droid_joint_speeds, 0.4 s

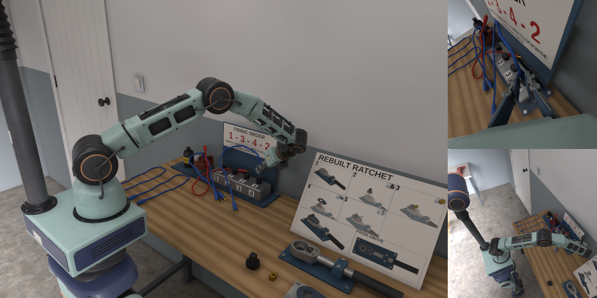R joints 26 62 -1 65 52 67 -119, 680 -98 134, 29 65 -70, 91 -42 -1, 14. Torso joints 451. Base. Camera -338 -742 737, 70 59 -40, 65 -76 1

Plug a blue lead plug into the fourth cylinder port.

[0.03, 0.03, 0.02, -0.01, 0.02, 0.01, -0.04, 1.00, 0.000, 0.000, 0.000, 0.000]
